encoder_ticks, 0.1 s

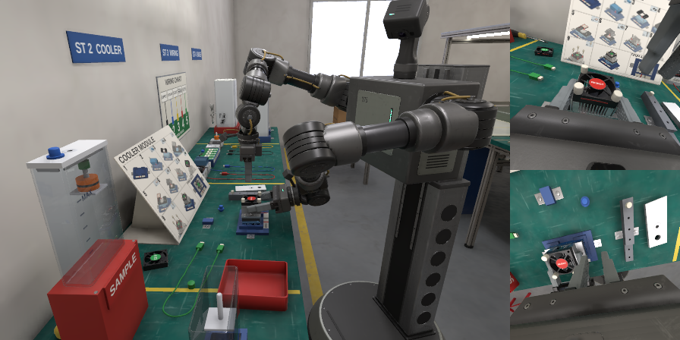R joints 111 12 -112 100 -70 17 12, 515 -103 131, 0 0 -100, -26 -97 0, 24. L joints 87 -1 -132 116 -15 -99 -36, 523 -22 71, 94 -26 -21, -26 -97 0, 65. Torso joints 652. Base. Camera 701 826 506, -21 -91 -35, -97 22 -1
3314,2190,772,3186,1256,2244,2182,24,3039,2041,549,3370,1879,917,1639,65,652,0,0,2048

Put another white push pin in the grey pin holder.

3313,2126,787,3182,1266,2249,2245,24,3039,2043,550,3371,1879,917,1638,55,651,0,0,2048
